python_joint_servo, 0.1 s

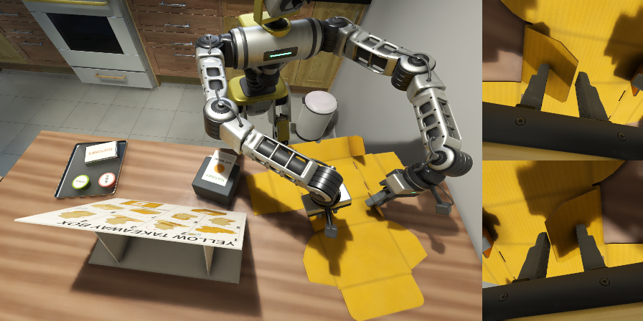R joints 92 10 -95 51 -73 71 44, 591 -8 49, 7 35 -94, -8 -93 -35, 34. L joints 96 22 -107 47 -56 75 15, 605 145 51, 1 -35 -94, -8 -93 35, 34. Torso joints 356. Base. Camera 725 -311 660, -51 15 -85, 27 96 1
right.servo_j([1.597, 0.173, -1.655, 0.890, -1.269, 1.243, 0.761])
right.gripper.move(0.034)
left.servo_j([1.683, 0.378, -1.873, 0.818, -0.978, 1.313, 0.265])
left.gripper.move(0.034)
torso.move(0.356)
base.move(0.000, 0.000, 0.000)

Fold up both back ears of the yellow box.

right.servo_j([1.647, 0.123, -1.725, 0.850, -1.324, 1.328, 0.794])
left.servo_j([1.789, 0.372, -1.983, 0.887, -1.028, 1.319, 0.330])
torso.move(0.354)
